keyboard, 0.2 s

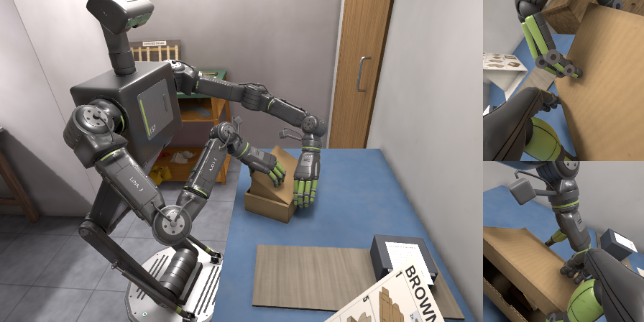R 48 576 788, 11 98 19, 97 -7 -23, 65, tips 15 5 124, 21 83 125, 4 86 125, -13 81 122, -27 82 109. L 166 635 772, 8 100 -4, 43 0 90, 96, tips 15 12 123, 21 -105 124, 4 -106 126, -12 -107 122, -28 -104 102. Base. Camera 694, -3 54 84, 100 6 0

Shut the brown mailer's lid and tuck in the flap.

R> x13 thumb 0 -1 0
